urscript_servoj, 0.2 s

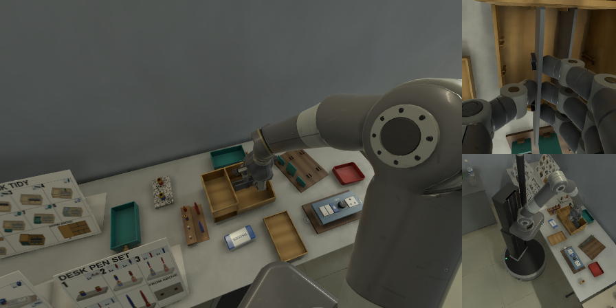R joints -32 28 20 119 -26 35 -2, 380 380 157, 6 10 -99, 54 83 11, 0, tips 0 -12 176, 30 9 178, 0 9 177, -30 9 178. Torso joints 775. Base. Head 38 53. Camera -1 203 876, 47 37 -80, 61 -79 0
servoj([-0.5565, 0.4816, 0.3530, 2.0694, -0.4493, 0.6040, -0.0381])
rq_move(255)
set_thumb([0.000, -0.012, 0.176])
set_index([0.030, 0.009, 0.178])
set_middle([0.000, 0.009, 0.177])
set_ring([-0.030, 0.009, 0.178])
set_torso([0.775])
set_base([0.000, 0.000, 0.0000])
set_head([0.6620, 0.9258])

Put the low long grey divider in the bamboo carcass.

servoj([-0.5811, 0.5119, 0.3309, 2.0790, -0.4609, 0.5537, 0.0033])
set_thumb([0.000, 0.008, 0.166])
set_index([0.030, -0.005, 0.172])
set_middle([0.000, 0.000, 0.174])
set_ring([-0.030, -0.002, 0.173])
set_base([0.000, 0.000, -0.0001])
set_head([0.6637, 0.9256])
